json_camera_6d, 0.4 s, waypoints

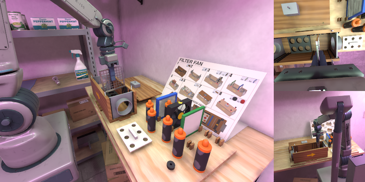R -121 -66 634, 9 89 45, 49 35 -80, 3. Base. Camera 416, -4 -90 -42
{"arm": {"position": [-0.121, -0.066, 0.634], "rotation": [0.866, -0.291, 0.407, 0.493, 0.354, -0.795], "gripper": 0.003}, "base": [0.000, 0.000, 0.000]}

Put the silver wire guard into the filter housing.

{"arm": {"position": [-0.115, -0.020, 0.660], "rotation": [0.869, -0.242, 0.431, 0.493, 0.356, -0.794], "gripper": 0.000}, "base": [0.000, 0.000, 0.000]}
